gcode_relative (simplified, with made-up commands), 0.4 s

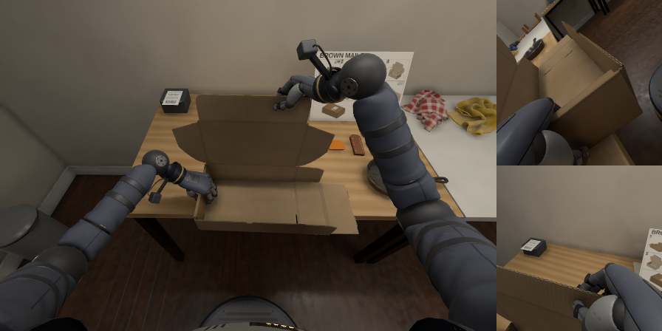R 576 -73 1122, 3 57 -82, 100 -4 1, 0, tips 18 52 117, 21 63 125, 5 63 124, -12 62 121, -27 63 110. L 488 155 800, 0 -4 -100, 4 100 -4, 5, tips 14 -37 123, 21 -57 124, 4 -57 123, -12 -60 121, -28 -58 109. Base. Head 0 52. Camera 123 0 1464, 62 0 -79, 0 -100 0

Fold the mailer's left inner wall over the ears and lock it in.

T2 G91 G1 X0.6 Y0.0 Z-10.3 A0.0 B0.0 C0.0 S0.3
T2 M100 (thumb) 0.8 -0.5 0.0
T2 M100 (index) 0.8 -1.0 0.3
T2 M100 (middle) -0.1 -1.9 1.9
T2 M100 (ring) 0.0 1.4 -0.2
